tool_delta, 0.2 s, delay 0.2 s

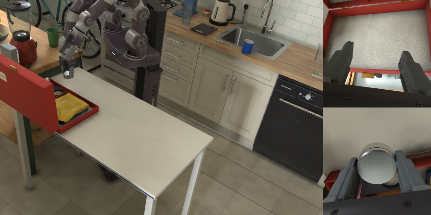R -457 1146 1873, 0 100 1, 80 0 -60, 54. L -411 873 1623, -48 81 -32, 55 0 -83, 70. Base. Camera 2048, 7 58 81, 99 -12 0

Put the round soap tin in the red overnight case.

R441511500500499500492 L500500500 B500500500
